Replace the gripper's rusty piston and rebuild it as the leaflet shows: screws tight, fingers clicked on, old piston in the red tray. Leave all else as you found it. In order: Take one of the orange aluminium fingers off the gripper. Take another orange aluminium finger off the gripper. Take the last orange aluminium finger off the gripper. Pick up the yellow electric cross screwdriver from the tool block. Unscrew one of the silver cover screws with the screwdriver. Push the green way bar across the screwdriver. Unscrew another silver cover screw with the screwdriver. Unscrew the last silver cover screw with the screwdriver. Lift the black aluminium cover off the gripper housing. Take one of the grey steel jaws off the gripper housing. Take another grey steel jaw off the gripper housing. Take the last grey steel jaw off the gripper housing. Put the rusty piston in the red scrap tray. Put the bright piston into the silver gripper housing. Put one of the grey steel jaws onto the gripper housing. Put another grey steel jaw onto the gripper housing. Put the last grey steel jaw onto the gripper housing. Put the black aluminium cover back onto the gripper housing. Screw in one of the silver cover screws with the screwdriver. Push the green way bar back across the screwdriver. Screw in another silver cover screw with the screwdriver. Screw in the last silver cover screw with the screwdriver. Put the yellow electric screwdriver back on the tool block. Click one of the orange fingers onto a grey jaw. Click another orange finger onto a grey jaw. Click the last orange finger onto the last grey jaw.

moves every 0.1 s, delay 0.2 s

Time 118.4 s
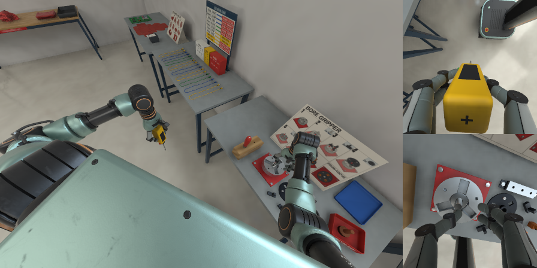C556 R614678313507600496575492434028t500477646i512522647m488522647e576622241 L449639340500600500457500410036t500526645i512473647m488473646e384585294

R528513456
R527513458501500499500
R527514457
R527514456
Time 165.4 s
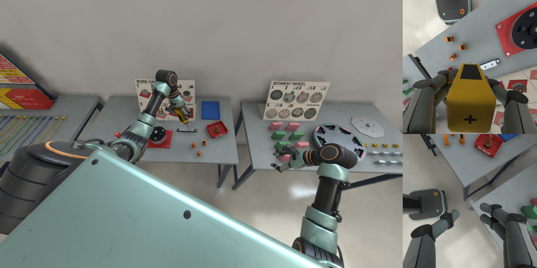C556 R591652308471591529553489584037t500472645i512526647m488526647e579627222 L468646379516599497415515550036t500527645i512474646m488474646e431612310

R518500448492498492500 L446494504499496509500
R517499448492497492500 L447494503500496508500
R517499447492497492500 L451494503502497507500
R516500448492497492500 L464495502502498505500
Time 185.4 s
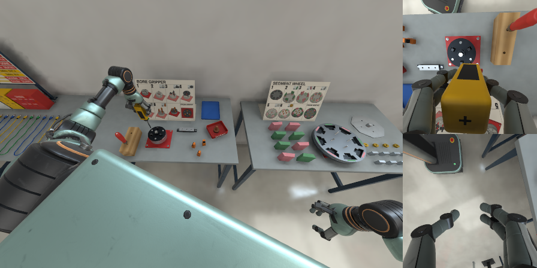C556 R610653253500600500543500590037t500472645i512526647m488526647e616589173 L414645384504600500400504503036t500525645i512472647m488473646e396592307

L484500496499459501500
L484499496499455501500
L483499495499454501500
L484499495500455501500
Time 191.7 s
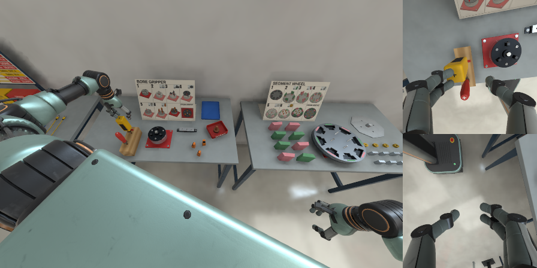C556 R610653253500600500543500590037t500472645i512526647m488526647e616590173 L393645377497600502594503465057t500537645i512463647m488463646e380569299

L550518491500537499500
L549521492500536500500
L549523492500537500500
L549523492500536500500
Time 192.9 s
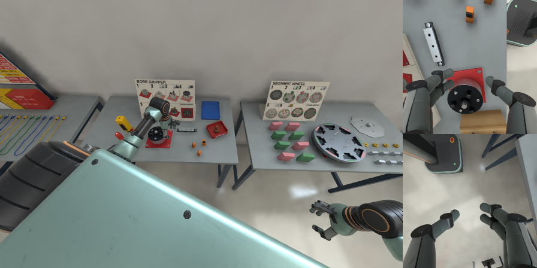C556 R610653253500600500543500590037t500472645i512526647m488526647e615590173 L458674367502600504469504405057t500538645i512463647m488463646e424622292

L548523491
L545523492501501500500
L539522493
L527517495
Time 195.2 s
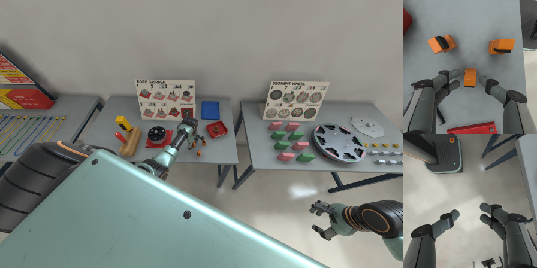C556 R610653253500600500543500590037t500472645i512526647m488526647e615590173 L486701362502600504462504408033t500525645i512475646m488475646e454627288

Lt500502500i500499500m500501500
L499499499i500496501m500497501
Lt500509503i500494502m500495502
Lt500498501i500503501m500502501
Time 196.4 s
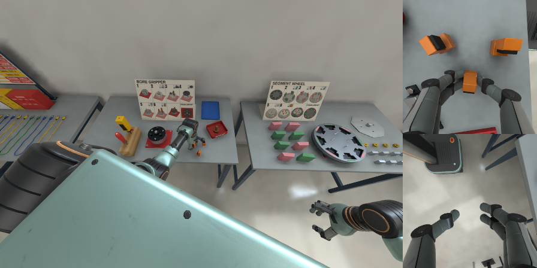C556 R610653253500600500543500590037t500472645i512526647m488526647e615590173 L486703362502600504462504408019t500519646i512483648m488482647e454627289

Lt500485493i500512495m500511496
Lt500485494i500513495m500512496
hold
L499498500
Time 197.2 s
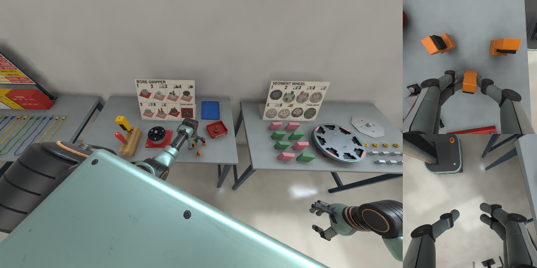C556 R610653253500600500543500590037t500472645i512526647m488526647e615590173 L486701362502600504462504408016t500517645i512484647m488483646e454627288

L485479504500508500500
L475476509499513500500
L464478514499519500500
L456481518500524500500
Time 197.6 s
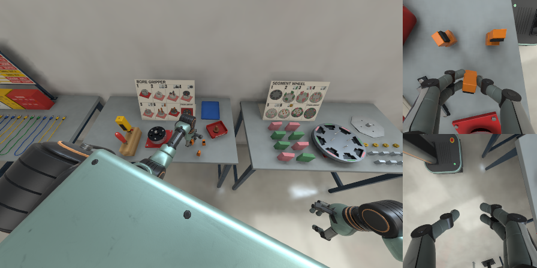C556 R610653253499600500543500590037t500472645i512526647m488526647e615590174 L480692365502600504451504413016t500517645i512484647m488483646e448626289

L452483518500526500500
L450483519499527500500
L451483519499527500500
L451484520500528500500
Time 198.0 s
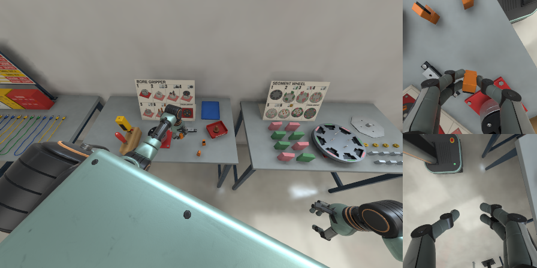C556 R610653253500600500543500590037t500472645i512526647m488526647e615590173 L461685372503600502422504437016t500517645i512484647m488483646e433622296

L452485519500527500500
L451486519500527500500
L452488518501527500500
L458491516501524499500
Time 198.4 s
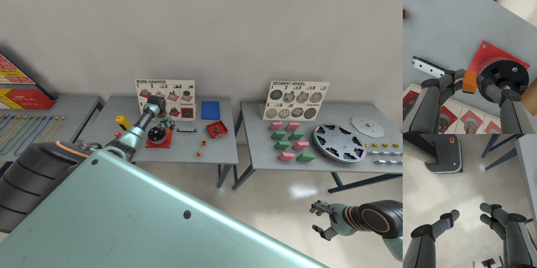C556 R610653253500600500543500590037t500472645i512526647m488526647e615590173 L439678381504600500404504474016t500517645i512484647m488483646e420613304

L468493512500518500500
L478495508500512500500
L491503502500506500500
L497508500
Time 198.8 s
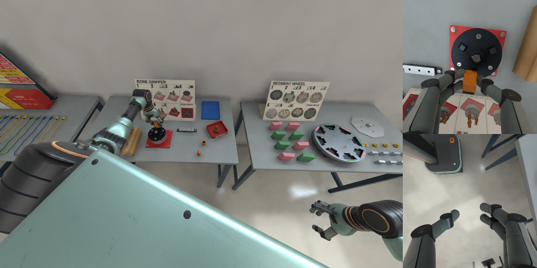C556 R610653253500600500543500590037t500472645i512526647m488526647e616590173 L426676387505600499400505502016t500517645i512484647m488483646e416607309

L500507499
hold
hold
L500499498
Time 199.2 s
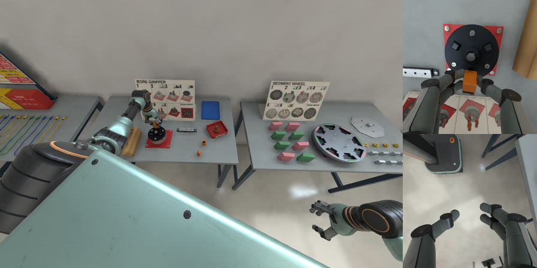C556 R610653253500600500543500590037t500472645i512526647m488526647e615590173 L425678388504600499400504503016t500517645i512484647m488483646e416607309

L500499498500499500500
L500500499500495500500
L499502500500491499500
L499504500
L500504499500498499500
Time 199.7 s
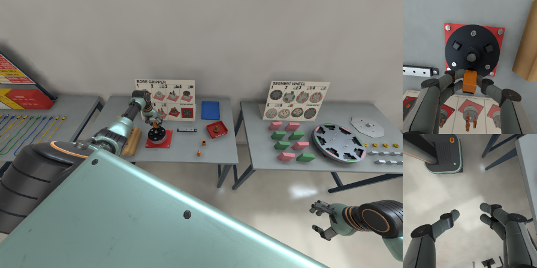C556 R610653253500600500543500590037t500472645i512526647m488526647e615590173 L425679388505600500400505496016t500517645i512484647m488483646e417607309

L500504499
L500504499
L500504499
L500504499
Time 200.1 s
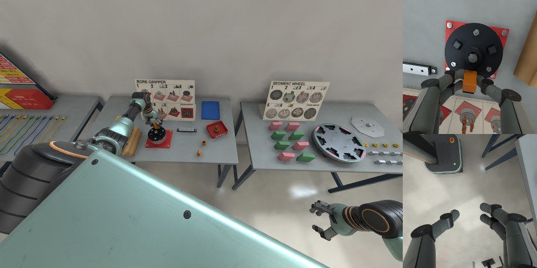C556 R610653253500600500543500590037t500472645i512526647m488526647e616590173 L425682388506600499400506495016t500517645i512484647m488483646e418608310

L499505499
L499505499
L500504499
L500503498
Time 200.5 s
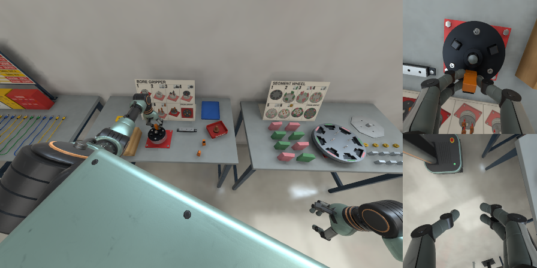C556 R610653253500600500543500590037t500472645i512526647m488526647e615590173 L425684388506600500400506495016t500517645i512484647m488483646e419608310

L500503498
hold
hold
L499499499
L499497499
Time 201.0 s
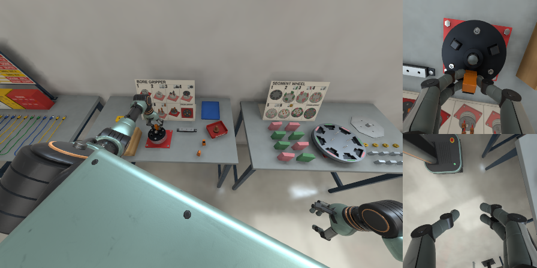C556 R610653253500600500543500590037t500472645i512526647m488526647e615590174 L425685388506600500400506495016t500517645i512484647m488483646e419608311

hold
hold
hold
hold
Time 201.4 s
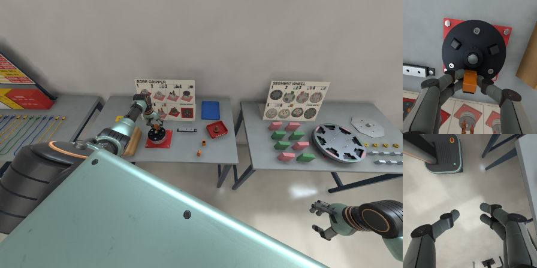C556 R610653253500600500543500590037t500472645i512526647m488526647e616590173 L425684388506600499400506495016t500517645i512484647m488483646e419608310

hold
Lt500492498i500506498m500506499
L500499499t500501500i500501500m500501500
Lt500501500i500498500m500499500
L500497499t500502500i500497500m500497500
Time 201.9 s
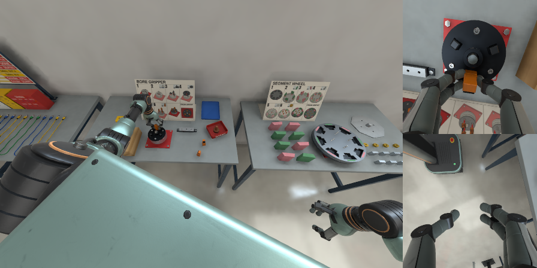C556 R610653253500600500543500590037t500472645i512526647m488526647e616589173 L425684388506600500400506495018t500518646i512484647m488483647e419608310

L500489498t500503499i500496499m500496499
L499480498t500508500i500491500m500492500
L500479499t500511500i500489500m500490500
L502481498500499500500
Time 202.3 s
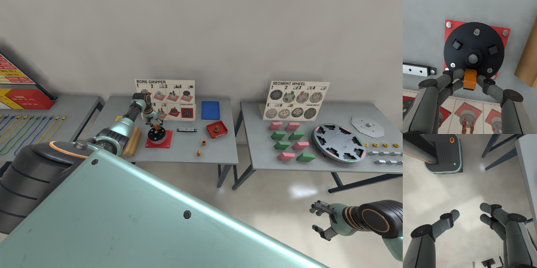C556 R610653253500600500543500590037t500472645i512526647m488526647e615590173 L425680387506600500400506495027t500522645i512479647m488478646e417607309

L509481493499495500500
L518480489499491500500
L529487483500487501500m500499500
L538497477500484501500
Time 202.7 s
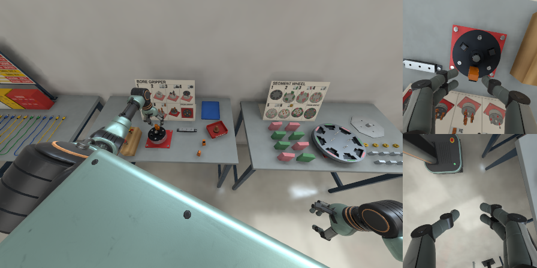C556 R610653253500600500543500590037t500472645i512526647m488526647e616590173 L429672385505600500401505487043t500531646i512471647m488471647e414608307

L543505474500481500500
L543510474500480500500
L544512474499480500500
L544513474499480500500
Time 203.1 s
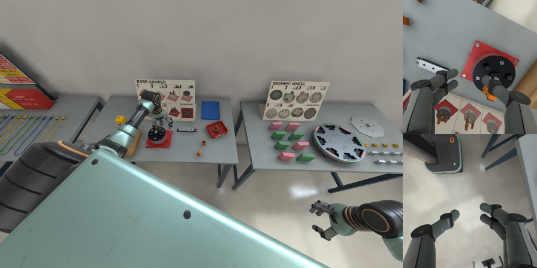C556 R610653253500600500543500590037t500472645i512526647m488526647e615590173 L446673375504600501408504461044t500531646i512470647m488470647e418615299

L543513475500480500500
L544513474500480500500
L544512474500480500500
L544512474500480500500
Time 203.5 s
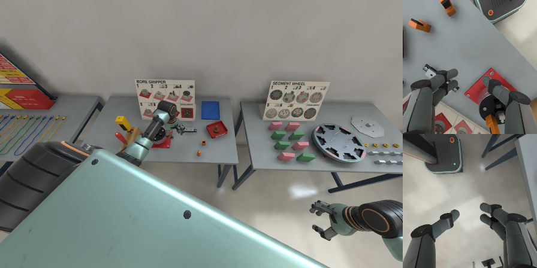C556 R610653253500600500543500590037t500472645i512526647m488526647e615590173 L465679364503600502424504436044t500531646i512470647m488470647e432624290

L543513474501480500500
L543513475501481500500
L539513477500482500500
L533513480500485500500
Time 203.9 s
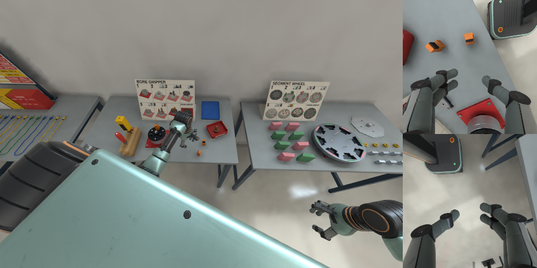C556 R610653253500600500543500590037t500472645i512526647m488526647e615590174 L485685353502600504446504416044t500531646i512470647m488470647e449629279

L524511485500489500500
L513508492500493500500
L505505496
hold
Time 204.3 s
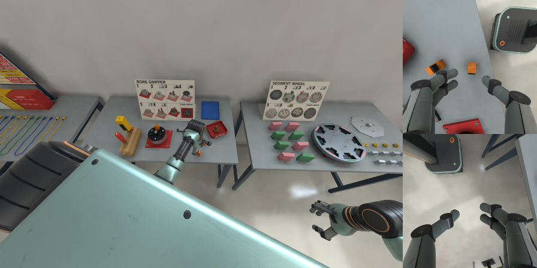C556 R610653253499600500543500590037t500472645i512526647m488526647e615590174 L496690347501600503462504407044t500531646i512470647m488470647e460630274

hold
hold
L497505499t500496500i500505500m500504500
L496511499501501499500t500495500m500505500
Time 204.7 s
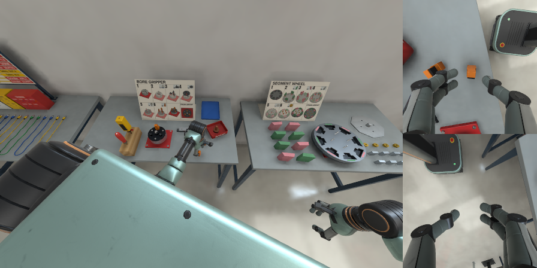C556 R610653253500600500543500590037t500472645i512526647m488526647e615590174 L497690347501600504463504407044t500531646i512470647m488470647e461630273

L496520499t500495500i500505500m500505500
L497525499t500496499i500503499m500503499
L498522500500500500500t500499500i500501500m500501500
L499515500t500499500m500501500
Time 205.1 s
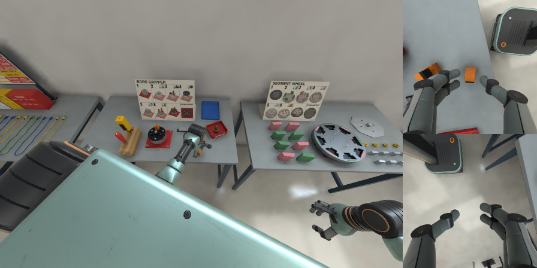C556 R610653253500600500543500590037t500472645i512526647m488526647e615590174 L495699347502600504462505408033t500526645i512476647m488475646e459630274

L500507499
hold
L499499499
hold
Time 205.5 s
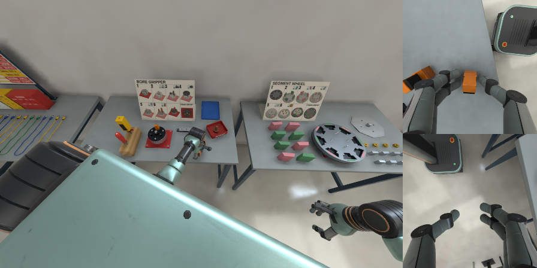C556 R610653253500600500543500590037t500472645i512526647m488526647e615590173 L495703347502600504462504408032t500525645i512476647m488476646e459630274

Lt500496500i500505500m500504500
Lt500495500m500505500
Lt500495500i500505500
Lt500495500i500505500m500505500
Lt500495500i500505500m500505500
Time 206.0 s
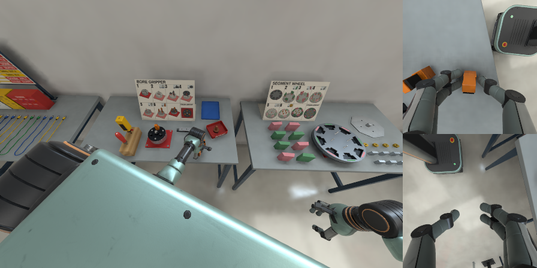C556 R610653253500600500543500590037t500472645i512526647m488526647e615590174 L495703347502600504462504408025t500521645i512480647m488480646e459630274

Lt500495500i500506500
Lt500497499i500503499m500502499
Lt500492496i500507497m500506497
Lt500486494i500511495m500510496
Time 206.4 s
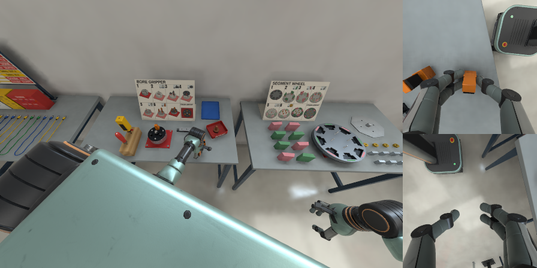C556 R610653253500600500543500590037t500472645i512526647m488526647e615590174 L495703347502600504462505408019t500518646i512483648m488482647e459630274

Lt500485493i500511495m500511496
Lt500485494i500511496
hold
L499497499
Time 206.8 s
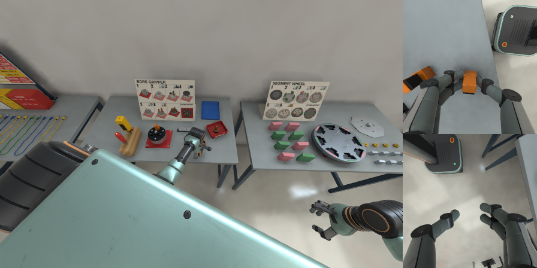C556 R610653253499600500543500590037t500472645i512526647m488526647e615590174 L495703347502600504462504408017t500517645i512483646m488483646e459630274

L499494499
L498491500
L493490502500498500500
L485490504500495500500
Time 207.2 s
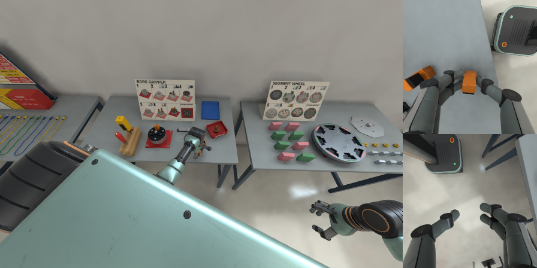C556 R610653253500600500543500590037t500472645i512526647m488526647e615590174 L495701347502600504462505408017t500517645i512483646m488483646e459630274

L472486508500492500500
L461483512500488500500
L454481516500486500500
L450481516499485500500
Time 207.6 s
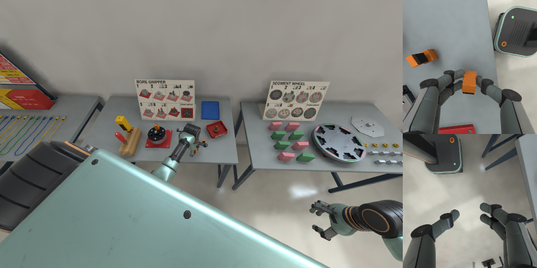C556 R610653253499600500543500590037t500472645i512526647m488526647e615590174 L485695350501600505473505404017t500517645i512483646m488483646e450630276

L449480516499484500500
L450480516500484500500
L450480516500484500500
L451481516500484500500
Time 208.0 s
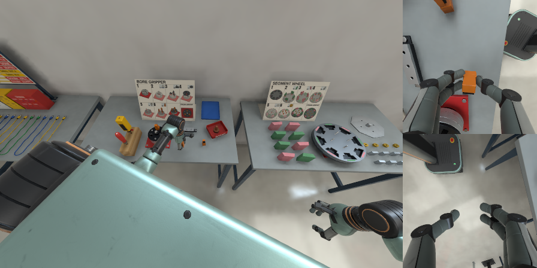C556 R610653253500600500543500590037t500472645i512526647m488526647e615590173 L463687357500600504496504400017t500517645i512483646m488483646e431627283

L450480516500484500500
L450481516500484500500
L450484515500484500500
L450486516500484500500
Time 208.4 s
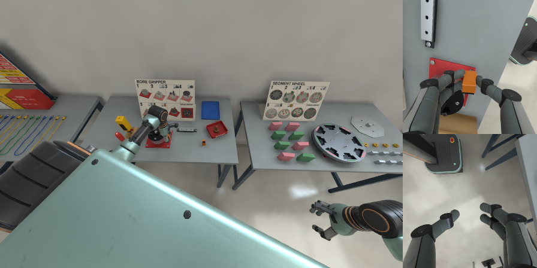C556 R610653253500600500543500590037t500472645i512526647m488526647e615590173 L442679365499600504521504402017t500517645i512483646m488483646e411617289

L453490515501485500500
L457495513501487500500
L468499509500490500500
L479501506500493500500
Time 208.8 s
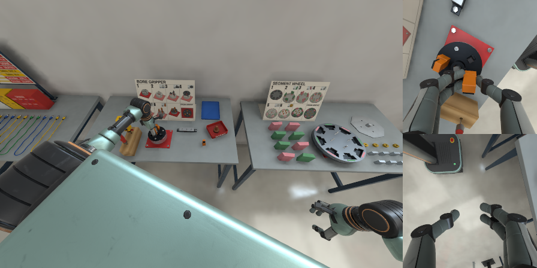C556 R610653253500600500543500590037t500472645i512526647m488526647e616590173 L422675371498600504542504409017t500517645i512483646m488483646e399606294

L490506502
L498510500
L501507499501500501500
hold
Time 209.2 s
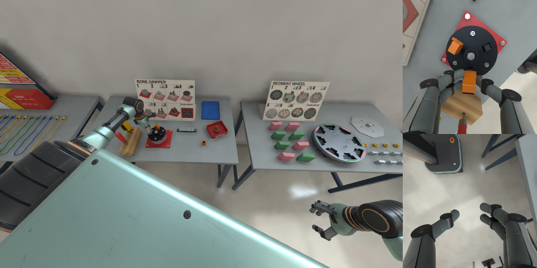C556 R610653253500600500543500590037t500472645i512526647m488526647e616590173 L416678373498600503548504412017t500517645i512483646m488483646e399605295

hold
hold
hold
hold
hold
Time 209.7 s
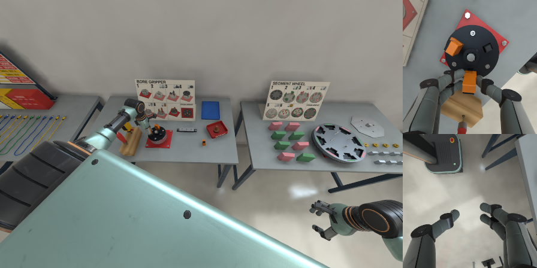C556 R610653253500600500543500590037t500472645i512526647m488526647e616590173 L416678373497600504548505412017t500517645i512483646m488483646e400606295

hold
L500500499500499499500
L499501499500498499500
L499502499500498500500
L499503499
L500504499
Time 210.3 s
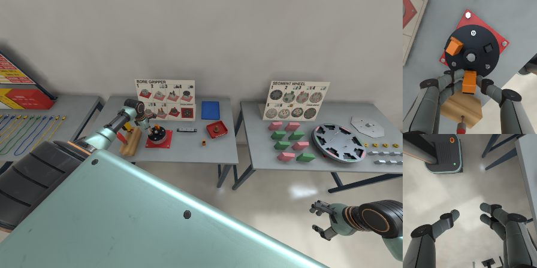C556 R610653253500600500543500590037t500472645i512526647m488526647e616590173 L416679373498600504549504413017t500517645i512483646m488483646e400606295

L500505499
L500505499
L499505498
L499505498
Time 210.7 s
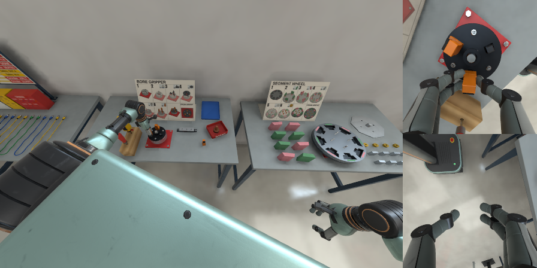C556 R610653253500600500543500590037t500472645i512526647m488526647e615590173 L416682373498600504550505413017t500517645i512483646m488483646e401607295

L500504499
L500504499
L499505499
hold
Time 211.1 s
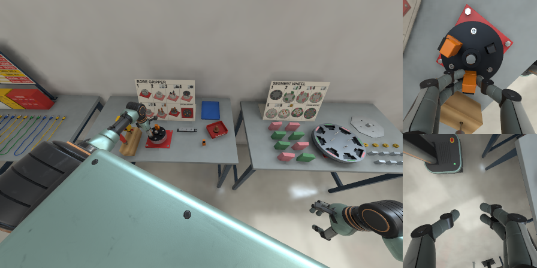C556 R610653253500600500543500590037t500472645i512526647m488526647e616590173 L416684373498600504550504413017t500517645i512483646m488483646e403608295

L500502499
hold
hold
L500499499
L500497499
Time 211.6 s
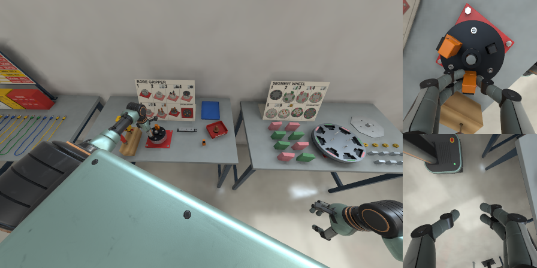C556 R610653253500600500543500590037t500472645i512526647m488526647e615590174 L416685374498600504549505413017t500517645i512483646m488483646e403609295

L499497499
hold
hold
hold
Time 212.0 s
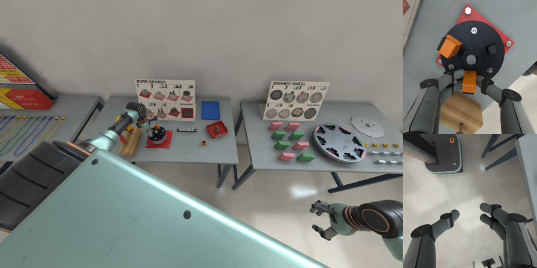C556 R610653253500600500543500590037t500472645i512526647m488526647e616590173 L416684373498600504550504413017t500517645i512483646m488483646e403608294

L500498499t500490496i500508497m500508497
L500499499t500497499i500502499m500502499
Lt500501500i500499500m500499500
L500497499t500502500i500498500m500498500
L500488499t500503500i500497500m500497500
L500480499t500504500i500495500m500496500
L500479498500499500500t500511500i500489500m500490500
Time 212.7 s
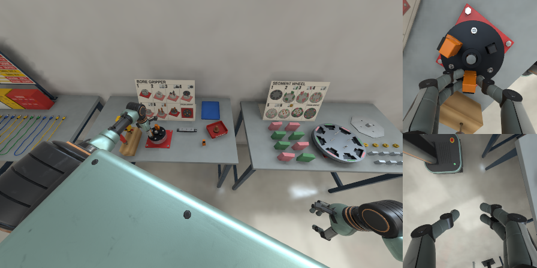C556 R610653253500600500543500590037t500472645i512526647m488526647e616590173 L416683373498600504550505413021t500519645i512481647m488481646e401607295

L503481498500498500500
L513480498500495499500
L523480498500491499500m500497500
L536488497499486500500
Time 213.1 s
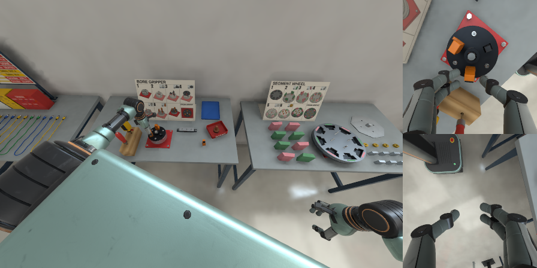C556 R610653253500600500543500590037t500472645i512526647m488526647e616590174 L418675373498600504552505415040t500529645i512472647m488472646e398604295

L548498496499482500500
L554506496500480500500
L554510496500479500500
L553511496500479500500
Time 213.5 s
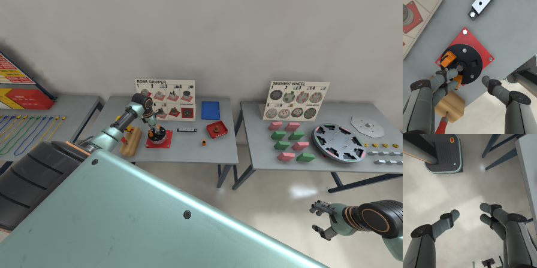C556 R610653253500600500543500590037t500472645i512526647m488526647e616590174 L435671372498600503570504428043t500531645i512470647m488471646e411613296

L552512495500480500500
L553513495500479500500
L552512496500480500500
L554512496500480500500
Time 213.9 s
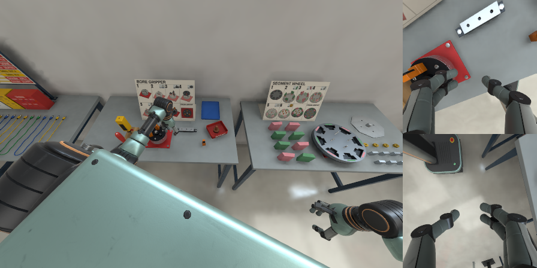C556 R610653253500600500543500590037t500472645i512526647m488526647e615590173 L458677370497600502588504453043t500531645i512470647m488471646e433622295

L552512496500480500500
L553513496501479500500
L552513496501479500500
L548513496500481500500
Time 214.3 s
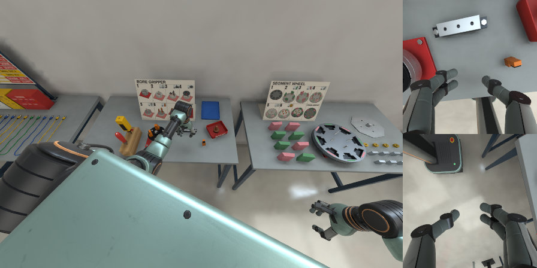C556 R610653253500600500543500590037t500472645i512526647m488526647e615590173 L481683369496600500598504483043t500531645i512470647m488470646e455624296

L541512497500484500500
L529510497501488500500
L517508498501493500500
L507504499500497499500
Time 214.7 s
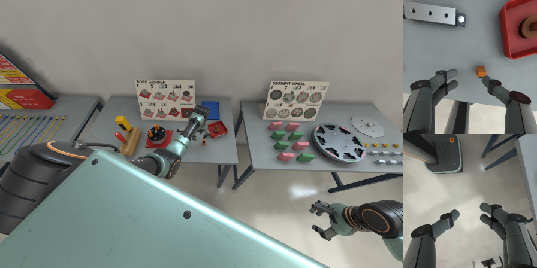C556 R610653253500600500543500590037t500472645i512526647m488526647e615590173 L501688368495600499599505510043t500531645i512470647m488470646e469620298

L501501499500499499500
hold
hold
L498504498t500496500i500504500m500504500
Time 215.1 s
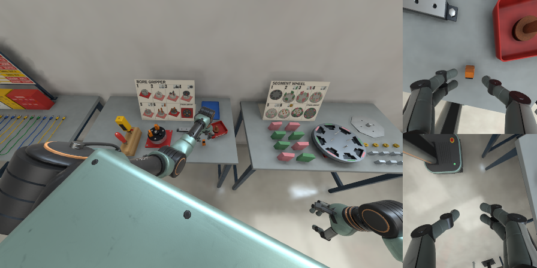C556 R610653253500600500543500590037t500472645i512526647m488526647e615589173 L504690367496600499599505515043t500531645i512470647m488470646e470619298

L498511496500501500500i500505500
L498520496t500495500i500505500m500504500
L498525498t500498500i500502500m500501500
L498521500t500493498i500505498m500505499
